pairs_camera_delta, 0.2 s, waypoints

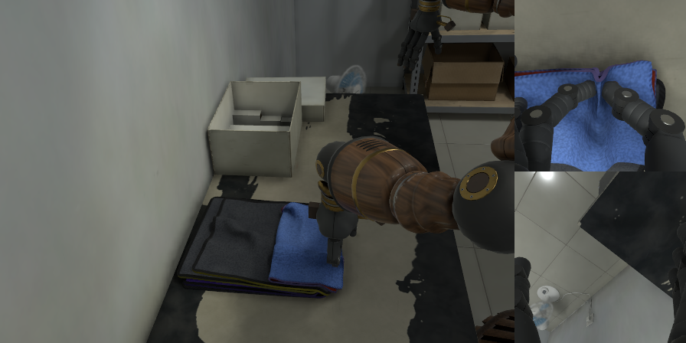R 509 -355 1488, 8 81 58, -81 39 -43, 126, tips 0 -75 145, 23 74 147, 0 74 147, -23 74 147. L 159 170 974, 8 79 61, -28 60 -75, 2, tips 0 10 145, 23 -78 145, 0 -10 146, -23 -78 145. Camera 1511, -8 -81 -58

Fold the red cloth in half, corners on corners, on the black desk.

R: position x=+0 y=+0 z=+0 | L: position x=+10 y=+5 z=-5 rotation rx=-0.1 ry=-1.2 rz=-0.9 grip=-2 thumb thumb_x=+0 thumb_y=-25 thumb_z=-13 index index_x=+0 index_y=-1 index_z=+0 middle middle_x=+0 middle_y=+35 middle_z=-22 ring ring_x=+0 ring_y=+0 ring_z=+0
